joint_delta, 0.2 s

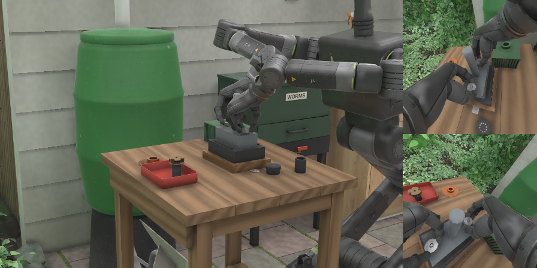R joints 113 19 -101 107 63 -100 148, 532 -50 118, 28 20 -94, 58 -82 0, 18, tips 14 30 124, 23 62 125, 6 63 125, -10 43 56, -22 42 51. L joints 103 36 -92 88 115 -55 -4, 533 47 119, -28 -19 -94, -57 82 0, 17, tips 16 -30 124, 23 -62 125, 6 -64 125, -10 -43 56, -22 -42 51. Torso joints 185. Base. Camera 1423 1341 519, -48 -84 -26, -87 50 1

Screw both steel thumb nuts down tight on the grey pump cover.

R491464509456532441571485t503516496i499495498m500491497r500500500l501499501 L473468536430553423369485t498484495i499507498m500508497r500500500l501500500 B500500500
